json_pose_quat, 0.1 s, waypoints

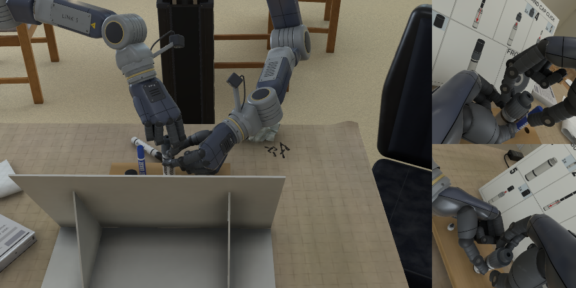R 541 -10 997, 0 -1 -100, 82 58 -1, 33, tips 15 23 125, 24 70 125, 7 71 126, -10 41 65, -22 39 58. L 544 -6 962, -1 -95 -31, -100 1 1, 10, tips 15 -29 124, 15 -62 126, 7 -45 63, -10 -43 56, -22 -42 51. Base. Camera 1465 98 1691, -80 -1 -60, 0 100 -1
{"right": {"position": [0.541, -0.010, 0.997], "rotation": [0.002, 0.459, 0.888, -0.005], "gripper": 0.033, "thumb": [0.015, 0.023, 0.125], "index": [0.024, 0.070, 0.125], "middle": [0.007, 0.071, 0.126], "ring": [-0.010, 0.041, 0.065], "little": [-0.022, 0.039, 0.058]}, "left": {"position": [0.544, -0.006, 0.962], "rotation": [0.419, 0.571, -0.574, 0.411], "gripper": 0.010, "thumb": [0.015, -0.029, 0.124], "index": [0.015, -0.062, 0.126], "middle": [0.007, -0.045, 0.063], "ring": [-0.010, -0.043, 0.056], "little": [-0.022, -0.042, 0.051]}, "base": [0.000, 0.000, 0.000]}

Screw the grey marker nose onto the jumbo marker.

{"right": {"position": [0.543, -0.010, 0.998], "rotation": [0.001, 0.174, 0.985, 0.001], "thumb": [0.014, 0.023, 0.125], "ring": [-0.010, 0.040, 0.065], "little": [-0.022, 0.039, 0.059]}, "left": {"gripper": 0.000, "thumb": [0.016, -0.036, 0.122], "index": [0.017, -0.055, 0.124], "ring": [-0.010, -0.043, 0.057], "little": [-0.021, -0.041, 0.051]}, "base": [0.001, 0.000, 0.001]}
